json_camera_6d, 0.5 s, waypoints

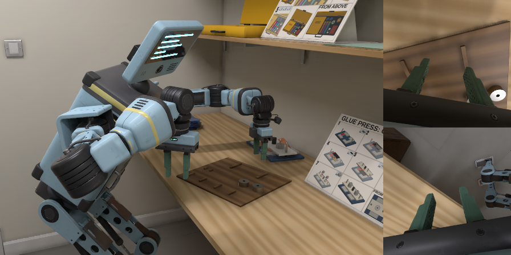R -41 128 1026, -1 96 28, -96 -9 26, 40. L 278 108 1497, 0 96 28, 26 27 -93, 57. Base. Camera 613, 0 -96 -28
{"right": {"position": [-0.041, 0.128, 1.026], "rotation": [-0.279, 0.264, -0.923, -0.960, -0.088, 0.265], "gripper": 0.040}, "left": {"position": [0.278, 0.108, 1.497], "rotation": [0.964, -0.076, 0.254, 0.265, 0.271, -0.925], "gripper": 0.057}, "base": [0.000, 0.000, 0.000]}

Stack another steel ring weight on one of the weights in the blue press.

{"right": {"position": [-0.041, 0.128, 1.026], "rotation": [-0.279, 0.264, -0.923, -0.960, -0.088, 0.265], "gripper": 0.040}, "left": {"position": [0.201, 0.168, 1.384], "rotation": [0.965, -0.072, 0.254, 0.264, 0.269, -0.926], "gripper": 0.057}, "base": [0.000, 0.000, 0.000]}
